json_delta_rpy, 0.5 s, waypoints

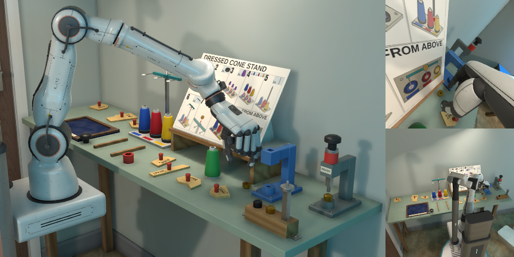R 517 -367 892, 2 2 -100, 32 -95 -2, 26, tips 21 33 176, 21 100 178, 9 61 106, -14 57 94, -30 55 85. Base. Camera -618 -1506 1490, 61 74 -30, 77 -64 0

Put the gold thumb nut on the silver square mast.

{"arm": {"position": {"x": 13.2, "y": -20.5, "z": -53.1}, "rotation": {"roll": -1.3, "pitch": 1.6, "yaw": -0.5}, "thumb": {"thumb_x": -0.5, "thumb_y": -0.1, "thumb_z": 0.4}, "index": {"index_x": -0.3, "index_y": -0.1, "index_z": 0.0}, "middle": {"middle_x": -0.1, "middle_y": 0.1, "middle_z": 0.2}, "ring": {"ring_x": 0.4, "ring_y": 0.0, "ring_z": 0.0}, "little": {"little_x": -0.3, "little_y": 0.0, "little_z": 0.2}}}
